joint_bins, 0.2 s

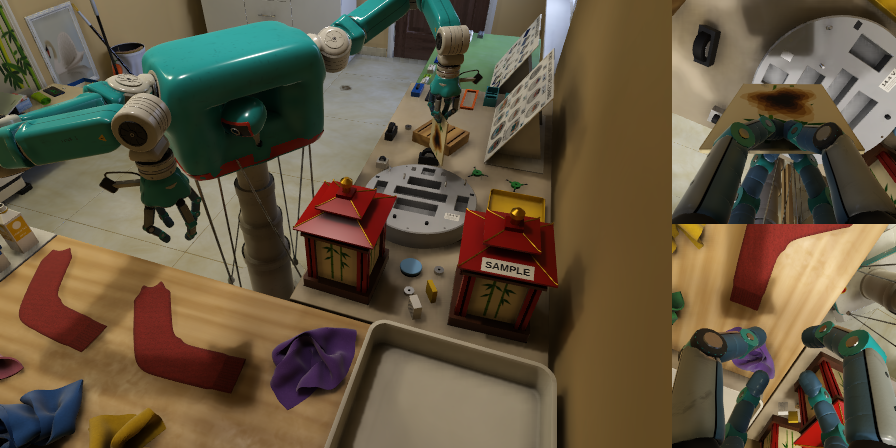R joints 83 74 -59 107 104 -101 -56, 430 -310 336, 1 0 -100, -32 95 -1, 42, tips 0 -28 123, 28 0 123, 0 27 123, -27 0 123. L joints 57 116 -59 125 -73 77 47, 302 472 258, 0 0 -100, 93 36 0, 2, tips 0 7 123, 7 0 123, 0 -9 123, -9 0 123. Torso joints 448. Base. Camera 1099 -389 872, -63 40 -66, 55 84 -2

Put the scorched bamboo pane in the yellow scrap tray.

128 128 128 129 128 128 128 84 128 128 128 128 128 128 128 128 128 128 128 128 128 128 128 128 128 128 128 0 128 128 128 128 128 128 128 128 128 128 128 128 128 140 131 103
